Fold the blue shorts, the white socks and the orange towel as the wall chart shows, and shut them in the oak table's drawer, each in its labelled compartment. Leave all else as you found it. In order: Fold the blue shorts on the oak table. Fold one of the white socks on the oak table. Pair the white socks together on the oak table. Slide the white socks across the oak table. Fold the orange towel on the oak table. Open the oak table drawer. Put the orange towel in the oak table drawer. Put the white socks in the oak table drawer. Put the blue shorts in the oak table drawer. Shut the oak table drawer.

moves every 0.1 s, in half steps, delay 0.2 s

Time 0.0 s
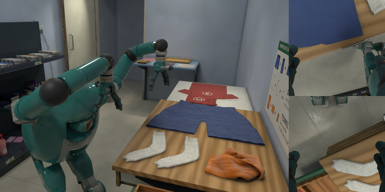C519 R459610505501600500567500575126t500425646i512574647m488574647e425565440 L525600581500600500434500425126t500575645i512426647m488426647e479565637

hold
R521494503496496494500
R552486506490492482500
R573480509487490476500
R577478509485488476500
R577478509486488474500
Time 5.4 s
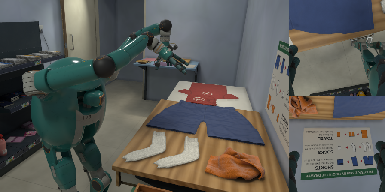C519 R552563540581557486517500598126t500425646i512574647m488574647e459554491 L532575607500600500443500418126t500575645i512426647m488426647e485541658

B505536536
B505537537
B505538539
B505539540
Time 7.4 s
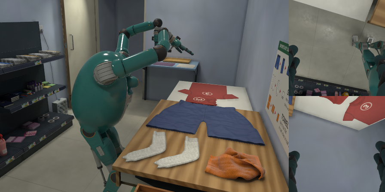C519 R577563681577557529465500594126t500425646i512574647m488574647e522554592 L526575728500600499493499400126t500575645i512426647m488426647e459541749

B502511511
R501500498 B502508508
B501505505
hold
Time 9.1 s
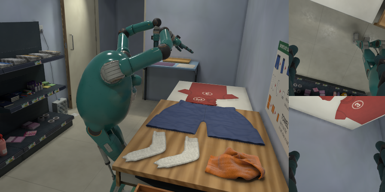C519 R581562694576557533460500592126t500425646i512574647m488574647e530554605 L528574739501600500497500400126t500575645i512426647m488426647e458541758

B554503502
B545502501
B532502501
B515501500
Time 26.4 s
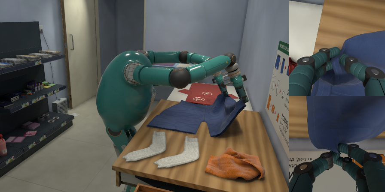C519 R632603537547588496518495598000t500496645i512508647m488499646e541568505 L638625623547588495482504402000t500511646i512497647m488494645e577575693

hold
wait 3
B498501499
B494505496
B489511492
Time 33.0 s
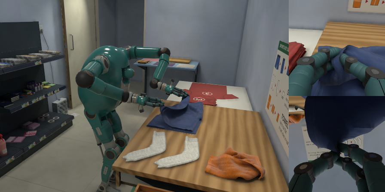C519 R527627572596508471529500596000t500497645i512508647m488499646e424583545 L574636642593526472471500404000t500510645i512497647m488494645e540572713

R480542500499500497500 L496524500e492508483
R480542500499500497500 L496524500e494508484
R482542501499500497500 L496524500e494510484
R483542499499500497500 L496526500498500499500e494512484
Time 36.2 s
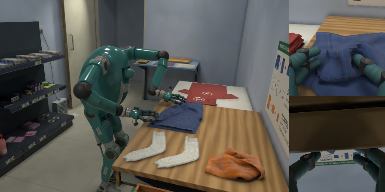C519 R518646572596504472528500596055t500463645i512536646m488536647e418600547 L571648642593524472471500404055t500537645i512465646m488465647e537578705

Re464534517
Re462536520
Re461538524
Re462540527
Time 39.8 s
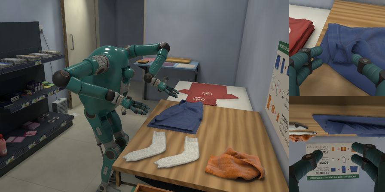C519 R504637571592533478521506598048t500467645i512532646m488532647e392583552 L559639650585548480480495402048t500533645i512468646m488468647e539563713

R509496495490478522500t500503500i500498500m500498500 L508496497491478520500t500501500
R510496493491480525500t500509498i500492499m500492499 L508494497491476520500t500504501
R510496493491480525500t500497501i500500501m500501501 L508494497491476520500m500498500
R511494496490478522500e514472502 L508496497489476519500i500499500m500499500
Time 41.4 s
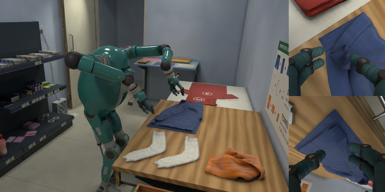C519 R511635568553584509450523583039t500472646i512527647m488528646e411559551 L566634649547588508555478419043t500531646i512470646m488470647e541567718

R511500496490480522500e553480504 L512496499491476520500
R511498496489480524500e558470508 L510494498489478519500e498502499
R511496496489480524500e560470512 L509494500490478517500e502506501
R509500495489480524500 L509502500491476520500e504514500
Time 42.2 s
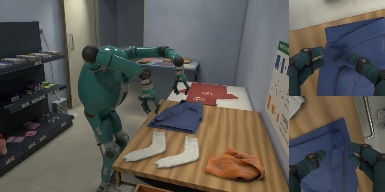C519 R514634566519598506421512560039t500472646i512527647m488528646e433551554 L569632648516598506584490446043t500531646i512470646m488470647e542570718

R510498498493480521500 L509498500492478518500
R505500498494488513500 L505496498495488511500
hold
hold
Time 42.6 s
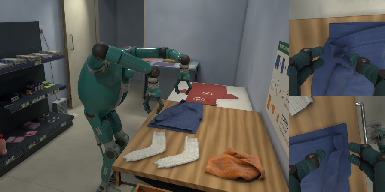C519 R516634565502600501411501546039t500472646i512527647m488528646e445548558 L571632648501600501592499462043t500531646i512470646m488470647e542572718

R500500500
R500504500t500497500i500503500m500502501 L502504501t500505500i500495500m500495500
R500514500 L503516499t500508500i500492500m500492500
R499524502500498500500t500498500m500502500 L502526495
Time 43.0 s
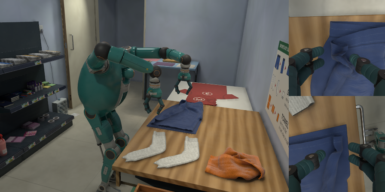C519 R516634565500600500411500545039t500472646i512527647m488528646e447548559 L571631648500600500593500463043t500531646i512470646m488470647e542572717

R499530502 L502530495
R499530502 L502530495
R498530504500498500500 L502532495
R498528504 L502532495
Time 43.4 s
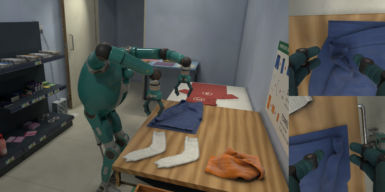C519 R516638565500600500410500544044t500469646i512530647m488530647e448549559 L571636647500600500593500463058t500538646i512463646m488463647e542575716

R499528502 L502530495
R499528502500498500500 L502530495
R499530502 L502530495
R499528502500498500500 L502528495
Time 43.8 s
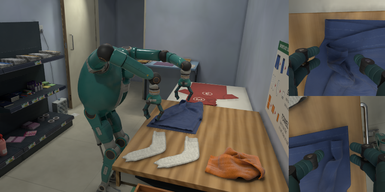C519 R516644566500600500410500543044t500469646i512530647m488530647e451550559 L572643646500600500593500463058t500538646i512463646m488463647e541578715

L503516497
R500504500 L500506500
hold
hold
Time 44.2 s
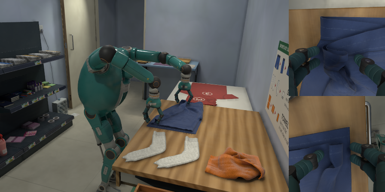C519 R516650566500600500409500542044t500469646i512530647m488530647e453552559 L572648645500600500593501463059t500538646i512463646m488463647e541581713

R497500501t500505500i500494500m500495500 Lt500495500i500505500m500505500
R495502502 L497500501
R495502502t500505500i500494500m500495500 L495500502t500495500i500505500m500505500
R496500500t500505500i500494500m500495500 L495500502t500495500i500505500m500505500
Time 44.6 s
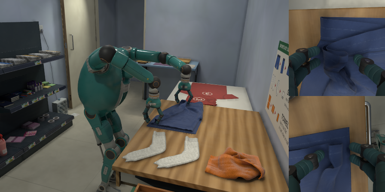C519 R516650566500600500409500542042t500470646i512529647m488529647e452552559 L572648645500600500593500463057t500538646i512463646m488464647e541581713

R496500500t500505500i500494500m500495500 L495500502t500495500i500505500m500505500
R496502500t500505500i500494500m500495500 L495500502t500495500i500505500m500505500
R495502502t500505500i500494500m500495500 L497500503t500495500i500505500m500505500
Rt500505500i500494500m500495500 L497500503t500495500i500505500m500505500
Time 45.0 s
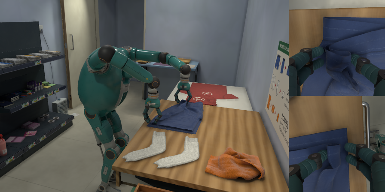C519 R514650567500600500409500542026t500478646i512520647m488522647e452552559 L571648646500600500593500463043t500530646i512471646m488471647e541581714

R497500501t500505500i500494500m500495500 L495500502t500495500i500505500m500505500
Rt500505500i500494499m500495500 L495500502t500495500i500505500m500505500
Rt500505500i500494499m500495500 L495500502t500495500i500505500m500505500
Rt500505500i500494500m500495500 Lt500495500i500505500m500505500
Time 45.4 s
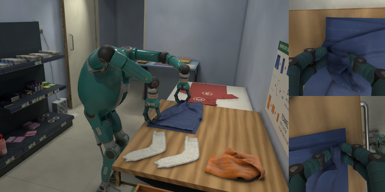C519 R514650567500600500409500542014t500484646i512513647m488516647e451551559 L570648646500600500593500463031t500524646i512476646m488477647e541581715

Rt500505500i500495500m500495500 L496500500t500495500i500505500m500505500
Rt500505500i500495500m500495500 L495500502t500495500i500505500m500505500
Rt500505500i500494500m500495500 Lt500495500i500505500m500505500
Rt500506500i500494500m500495500 Lt500495500i500505500m500505500
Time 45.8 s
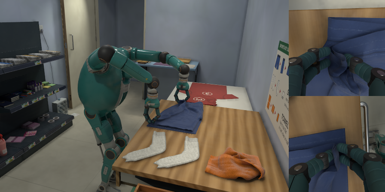C519 R514650567500600500409500542002t500490646i512507647m488510647e451551559 L569648646500600500593500463019t500518646i512482646m488482647e542581716

Rt500506499i500494499m500494499 Lt500495500i500505500m500505500
Rt500502499m500493500 Lt500495500i500505500m500505500
Ri500496498m500493499 Lt500495500i500505500m500505500
Rt500508497i500492497m500495498 Lt500495500i500505500m500505500
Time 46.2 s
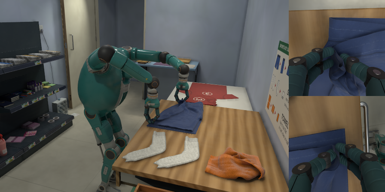C519 R514650567500600500409500542000t500491647i512505648m488507648e451551559 L569648647500600500593500463007t500512646i512488647m488488647e542581717

Rt500519491i500486493m500489493 Lt500495500i500505500m500506500
Rt500527485i500479489m500482489 Lt500494500i500505500m500506500
Rt500528483i500477487m500480488 Lt500493499i500506499m500507499
Rm500480489 Lt500498499i500507499m500508499
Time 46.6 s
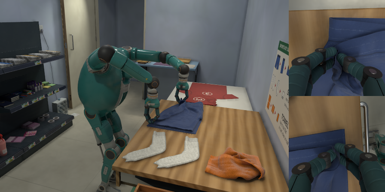C519 R514650567500600500409500542000t500492646i512504648m488506647e451551559 L569648647500600500593500463000t500508647i512492647m488492648e542581717

Lt500491496i500507497m500508496
Ri500479488 Lt500481490i500514493m500516492
Lt500472484i500520489m500521488
Lt500471482i500522488m500523487
hold
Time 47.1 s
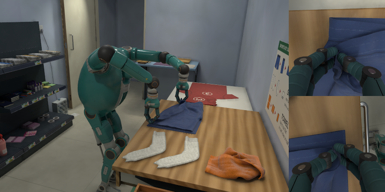C519 R514650567500600500409500542000t500493646i512503647m488505647e451551559 L569648647500600500593500463000t500508647i512494648m488494648e542581716

hold
R505474494500500496500 L507488503498498495500
R512446488499500493500 L515476507497496492500
R516432485498500490500 L518468508497496492500
R516436485497500492500 L518470508497496492500
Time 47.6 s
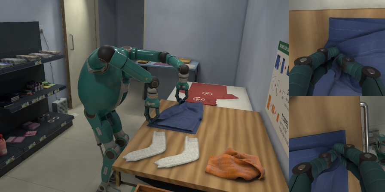C519 R514648566501600500409501542000t500493646i512503647m488505647e450551558 L569647647501600500593499463000t500506646i512495647m488494648e542581717

R516436483497500492500 L520472509498496490500
R518434484498500490500 L518472508498498490500
R516436485498500490500 L518470508497496492500
R516436485495500491500 L518470508496496489500
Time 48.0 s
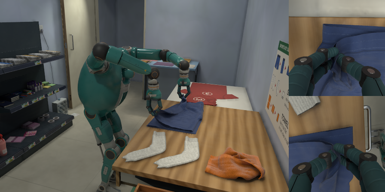C519 R518634563508600498409508542000t500494646i512503647m488505647e444548558 L574641649508600498594492466000t500506646i512495647m488494648e543577721

R525438483495500487500 L521470507495498487500
R536440483495500482500 L524468504494498484500
R539442482495500482500 L525468503493498481500
R539444482493500481500 L525468503494498480500
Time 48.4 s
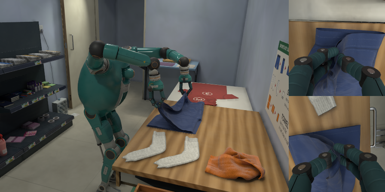C519 R522620560516599495410516541000t500494646i512503647m488505647e440546558 L578634650516599495593484468000t500506646i512495647m488494648e543573724

R539444482493500481500 L525470503495496482500
R539444482494500480500 L525468503493496481500
R540442481494500480500 L525468503493498481500
R540444481494500480500 L527470503494498480500t500473484
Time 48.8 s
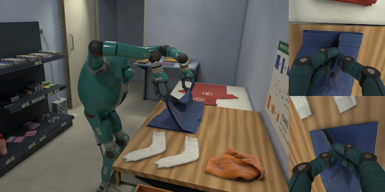C519 R531608556529595491414530540000t500494646i512503647m488505647e440544558 L584628651529595491591470471000t500505646i512495647m488494648e544569728

R548452482494500480500 L529476498494498480500
R555462481492500479500 L532480492494500480500
R559468481493500477500 L535482491493500477500
R559468481493500477500 L534484493493500477500
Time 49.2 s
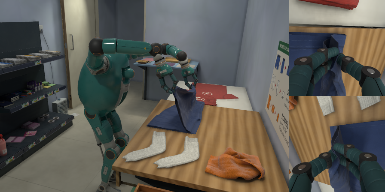C519 R540596552543590487419544539000t500494646i512503647m488506647e440542560 L590621651543589487586455475000t500505646i512495647m488494648e544566731

R559466481493500477500 L534484493493500477500
R559466481493500477500 L535484491493500477500
R560468479493500477500 L533484491493500477500
R556470479493500477500 L530486492494500480500
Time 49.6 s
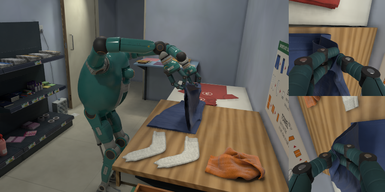C519 R553589548557581483427559536000t500494645i512503647m488506647e446541562 L598617649557580483577441477000t500505646i512495647m488494648e544565732

R532482488496502485500 L520490496495500487500
R511492496
hold
hold
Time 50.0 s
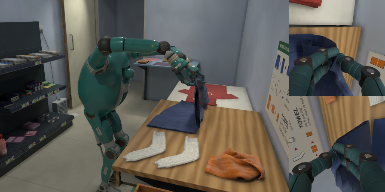C519 R565583544567571480437570533000t500494645i512503647m488506647e450541564 L604614647567571480568430480000t500505646i512495647m488494648e544566732

hold
hold
R500500500
L500500500
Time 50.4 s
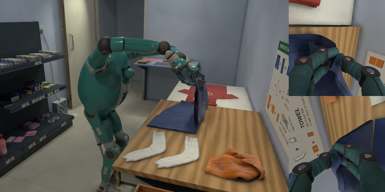C519 R565583544568571479437570534000t500494645i512503647m488506647e451541564 L604614647568571479568429480000t500505646i512495647m488494648e544566732

hold
hold
hold
hold
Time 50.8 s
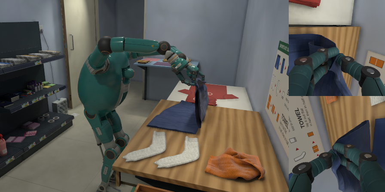C519 R565583544568571479437570534000t500494645i512503647m488506647e451541564 L604614647568571479568429480000t500505646i512495647m488494648e544566732

hold
hold
hold
hold
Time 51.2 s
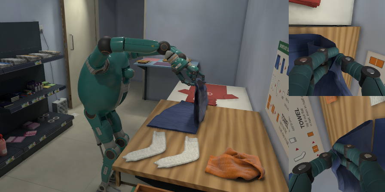C519 R565583544568571479437570534000t500494645i512503647m488506647e451541564 L604614647568571479568429480000t500505646i512495647m488494648e544566732

hold
hold
hold
hold
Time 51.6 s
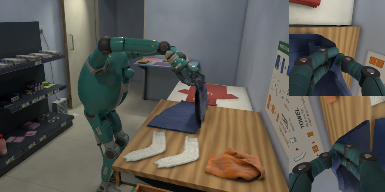C519 R565583544568571479437570534000t500494645i512503647m488506647e451541564 L604614647568571479568429480000t500505646i512495647m488494648e544566732

hold
hold
hold
hold
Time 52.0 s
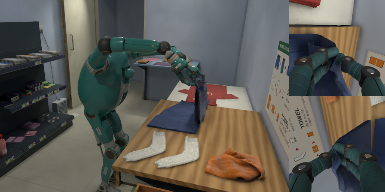C519 R565583544568571479437570534000t500494645i512503647m488506647e451541564 L604614647568571479568429480000t500505646i512495647m488494648e544566732

hold
hold
hold
hold
hold
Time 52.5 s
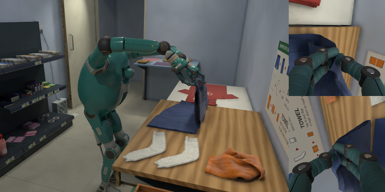C519 R565583544568571479437570534000t500494645i512503647m488506647e451541564 L604614647568571479568429480000t500505646i512495647m488494648e544566732

hold
R488508501495500487500e473510481 L494506504499500488500
R479518504490500474500 L489512506495500478500
R472524505488500468500 L484514506491500472500
R473522507490498469500 L486512507491498472500
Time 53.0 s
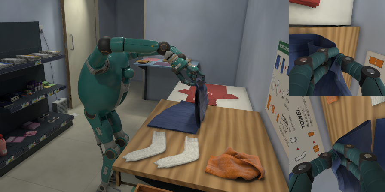C519 R564583544570568478440573533000t500494645i512503647m488506647e448542562 L604614648570568479566427480000t500505646i512495647m488494648e544566733

R476522509491498472500 L488512508492500474500
R480522506491500472500 L489512506494500475500
R480522504491500472500t500525485 L489512506494500475500e502518505
R479518504489500471500 L487512505493500477500e501520503
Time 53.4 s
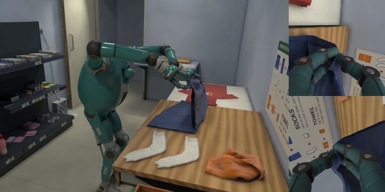C519 R559588545583549474457587526000t500494645i512503647m488506647e436546557 L601617649582552476550414485000t500505646i512495647m488494648e545570737

R479516504490500474500 L487512505493500477500e500504496
R480514504490500474500 L486512502492500479500e495462472
R483518503492500474500 L488512501492500479500e484418438
R482516501490500474500 L489510504493498477500e469396405
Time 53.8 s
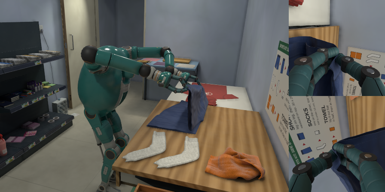C519 R555591546591531472474594520000t500495645i512503647m488506647e430552553 L599618650589538473536407489000t500504646i512495647m488494648e545573737

R479518502489500471500e505510498 L491510509493496477500e456412388
R478524505490500469500e516508498 L492512514494496475500e454450389
R481516509488498468500e526506501 L492508512493498473500e460484405
R484516506491498476500e523506502 L494510508494498480500e475506438
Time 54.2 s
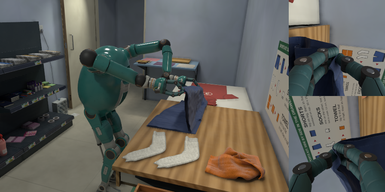C519 R550596547595509470495599513000t500495645i512503647m488506647e430556551 L596621650594518471517402495000t500504646i512495647m488494648e539556719

Le490508474
L501498503498498499500
hold
R500502500
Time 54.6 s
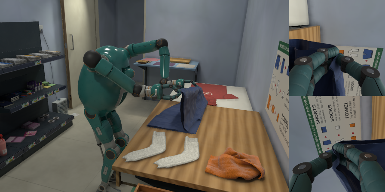C519 R547598548595491471511599508000t500495645i512503647m488506647e434557552 L594622651596503471503400499000t500504645i512495647m488494648e534554705

hold
hold
hold
hold
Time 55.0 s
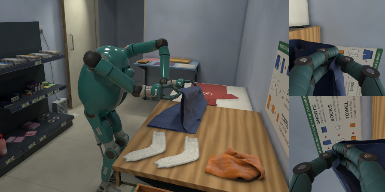C519 R547598548595491471511599507000t500495645i512503647m488506647e434557552 L594622652596504472503400499000t500504645i512495647m488494648e534554705

hold
hold
hold
hold
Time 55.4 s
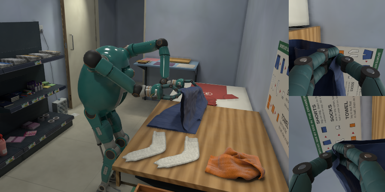C519 R547598548595491471511599507000t500495645i512503647m488506647e434557552 L594622652596504472504400499000t500504645i512495647m488494648e534554705

hold
hold
hold
hold
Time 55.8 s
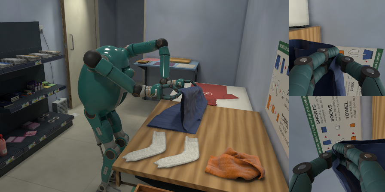C519 R547598548595491471511599507000t500495645i512503647m488506647e434557552 L594622652596504472504400499000t500504645i512495647m488494648e534554705

hold
hold
R503496499
R518482495e507486503 L503496499
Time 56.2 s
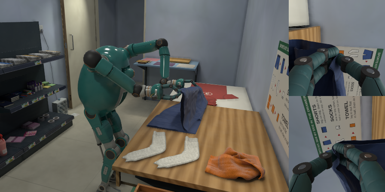C519 R547598548595491471511599507000t500495645i512503647m488506647e434557552 L594622652596504472504400499000t500504645i512495647m488494648e534554705

R535468490501500503500e518476508 L508492497
R543458487502500505500e523468513 L510490498
R543458487502500505500e526466516 L510490498
R543458487 L510488498
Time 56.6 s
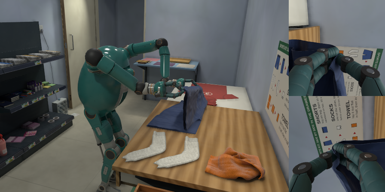C519 R552594547596493471510599508000t500495645i512503647m488506647e436555553 L595621651596504472504400499000t500504645i512495647m488494648e534554706

R544464485502500505500 L510492498
R546476486 L507498499
R544486485501500503500 L505496498
R544496485501502503500 L504498500
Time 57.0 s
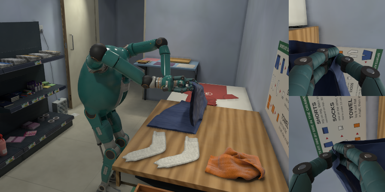C519 R562585544596496472506599509000t500495645i512503647m488506647e441549556 L597619651596504472504400499000t500504645i512495647m488494648e533553706

R544496485501502503500 L504500500
R545496488501500503500 L504500500
R541500488501500503500
R516516494 L497504501
